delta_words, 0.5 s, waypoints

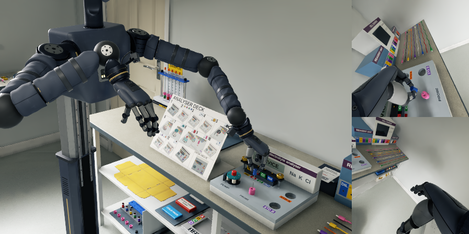R -93 435 972, 0 100 0, 82 0 -57, 96, tips 15 -12 123, 21 106 124, 4 106 125, -13 107 122, -28 104 102. L 334 731 1240, 0 100 -2, -87 1 48, 2, tips 15 -34 124, 16 -57 125, 7 -45 63, -10 -42 56, -22 -41 51. Base. Camera 894, 1 39 92, 100 -3 0

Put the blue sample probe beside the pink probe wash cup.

R right 0t500500500 L right 3 down 10 away 1 tipaway 1 tipleft 2 close 2t501487496i502513495m500500500r500500500l501500500 B500500500
